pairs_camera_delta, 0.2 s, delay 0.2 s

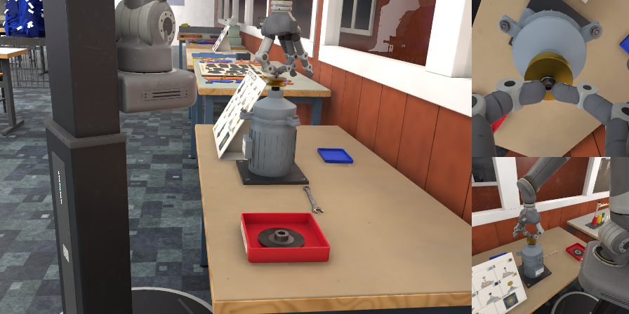R 123 -250 1345, -4 95 30, 80 -15 58, 6, tips 0 -17 158, 30 95 176, 0 12 160, -30 108 171. Base. Camera 488, 4 -95 -31

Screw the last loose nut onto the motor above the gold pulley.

position x=+0 y=+2 z=-1 rotation rx=-1.7 ry=+45.1 rz=+14.6 grip=-6 thumb thumb_x=+0 thumb_y=+5 thumb_z=-3 index index_x=+0 index_y=+0 index_z=+0 middle middle_x=+0 middle_y=-9 middle_z=-6 ring ring_x=+0 ring_y=-1 ring_z=+0 | base forward=+0 left=+0 turn_left=+0.0
